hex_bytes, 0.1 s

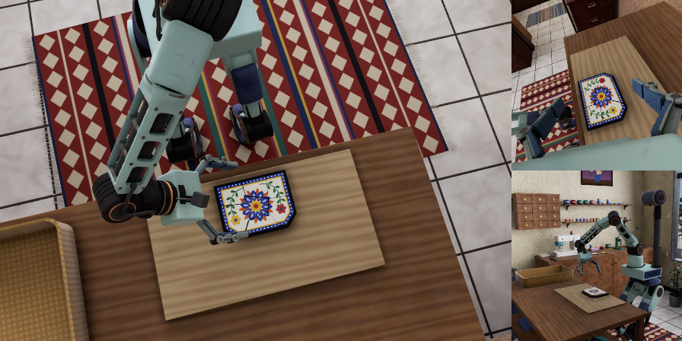R -30 902 155, 71 69 10, 15 -1 -99, 138. Camera 1062, 1 97 24, 100 -1 0

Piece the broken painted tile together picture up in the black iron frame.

done
